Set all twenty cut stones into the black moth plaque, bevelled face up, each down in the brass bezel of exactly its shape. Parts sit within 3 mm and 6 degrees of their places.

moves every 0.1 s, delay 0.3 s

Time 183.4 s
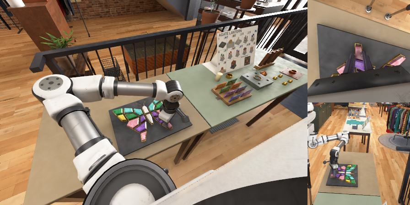C549 R517634329500600500440500420022e430560311

hold
hold
R500503500500500500510
R500503500500500500507
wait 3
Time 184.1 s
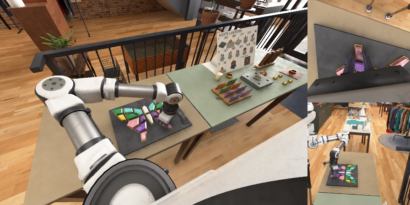C549 R517635329500600500440500420023e430561311

hold
hold
hold
R499490500
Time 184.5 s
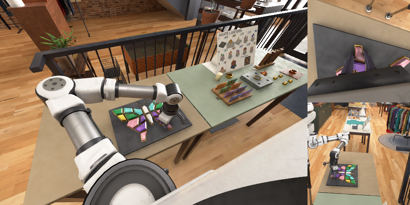C549 R517636329500600500440500420030e430561311

R499478500
R498468501
R495463501500500500540
R490460501500500500540
R485460500499500500540
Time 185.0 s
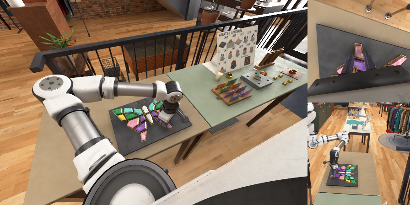C549 R517630329500600500440500420030e430557310

R483464500499500500540
R483471500500500500540
R487480501500500500540
R493488501500500500540
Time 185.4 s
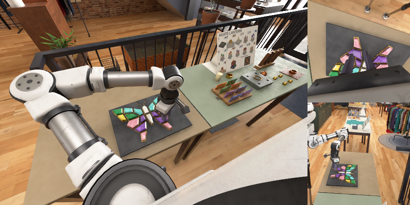C549 R512613329500600500440500420036e425550302

R497494500500500501539
hold
hold
hold
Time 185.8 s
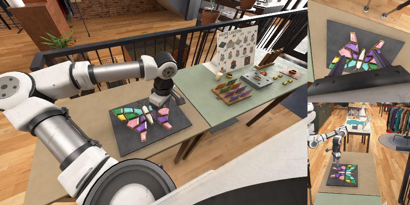C549 R508605329500600500440500420093e423548298

hold
hold
hold
hold
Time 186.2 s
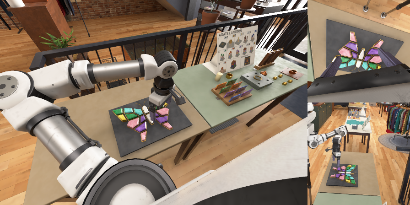C549 R508605329500600500440500420110e423548298

hold
hold
hold
hold
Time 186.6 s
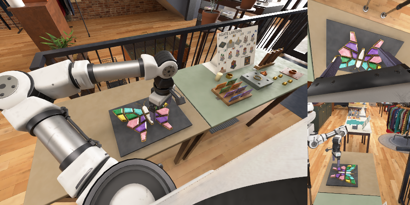C549 R508605329500600500440500420110e423548298

hold
hold
hold
hold
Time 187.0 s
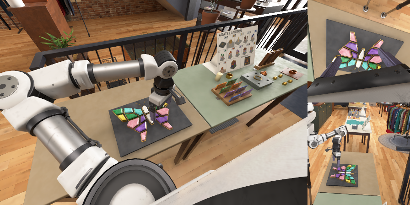C549 R508605329500600500440500420110e423548298

done
